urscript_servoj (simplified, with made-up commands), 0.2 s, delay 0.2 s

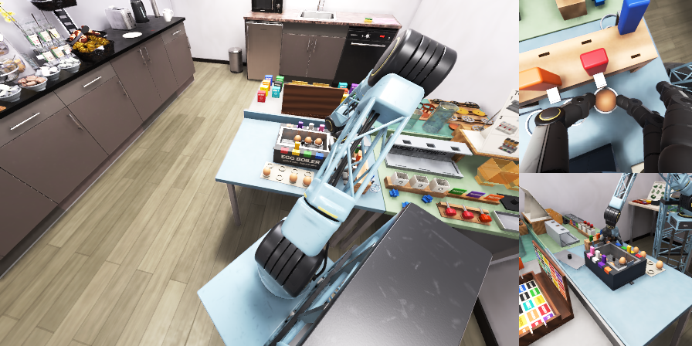R joints 83 44 23 105 -54 56 -129, 202 -619 816, -46 -9 -89, -25 97 3, 32, tips 0 -28 176, 30 94 176, 0 27 178, -30 95 177. Torso joints 436. Camera -2 153 1583, 48 -41 -77, -65 -76 0
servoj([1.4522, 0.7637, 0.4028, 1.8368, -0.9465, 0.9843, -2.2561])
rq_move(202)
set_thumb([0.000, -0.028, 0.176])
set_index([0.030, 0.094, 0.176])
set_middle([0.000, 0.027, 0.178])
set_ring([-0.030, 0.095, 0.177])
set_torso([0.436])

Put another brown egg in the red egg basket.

servoj([1.4496, 0.7712, 0.3989, 1.8220, -0.9252, 0.9978, -2.2387])
rq_move(227)
set_thumb([0.000, -0.020, 0.174])
set_index([0.030, 0.095, 0.176])
set_middle([0.000, 0.015, 0.174])
